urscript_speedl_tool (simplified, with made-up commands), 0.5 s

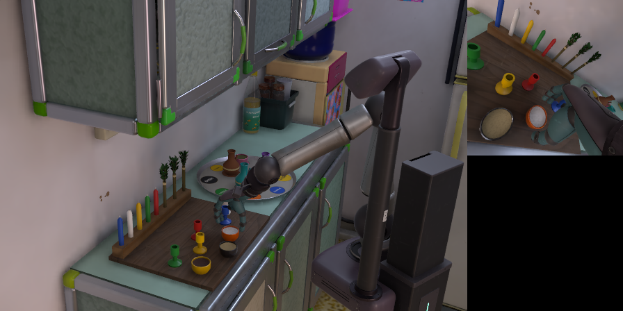R 16 907 1519, 0 100 0, -78 0 62, 69, tips 15 5 125, 24 89 125, 6 88 125, -10 40 66, -21 39 59. Base. Camera 976, 1 41 91, 100 -3 0

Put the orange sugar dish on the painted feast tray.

speedl(in_tool([-0.002, 0.001, 0.039, 0.00, 0.00, 0.00]), a=5)
rq_move(71)
set_thumb([0.000, 0.000, 0.000])
set_index([0.000, 0.000, 0.000])
set_middle([0.000, 0.000, 0.000])
set_ring([0.000, 0.000, 0.000])
set_little([0.000, 0.000, 0.000])
set_base([0.000, 0.000, 0.000])
